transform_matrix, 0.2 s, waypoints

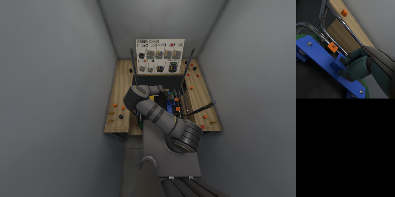R 392 -28 132, -5 -4 -100, -1 -100 4, 5, tips 13 29 104, 20 47 105, 5 48 105. Base. Head 0 62. Camera 4 159 912, 47 0 -88, 0 -100 0
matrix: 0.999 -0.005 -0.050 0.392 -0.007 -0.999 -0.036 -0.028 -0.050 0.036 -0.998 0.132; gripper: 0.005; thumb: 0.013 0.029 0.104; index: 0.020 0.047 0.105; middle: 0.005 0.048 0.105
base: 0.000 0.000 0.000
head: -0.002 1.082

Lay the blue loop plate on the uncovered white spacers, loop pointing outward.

matrix: 0.999 -0.005 -0.050 0.392 -0.007 -0.999 -0.036 -0.028 -0.050 0.036 -0.998 0.119; gripper: 0.000; thumb: 0.018 0.061 0.086; index: 0.016 0.029 0.096; middle: 0.004 0.033 0.097
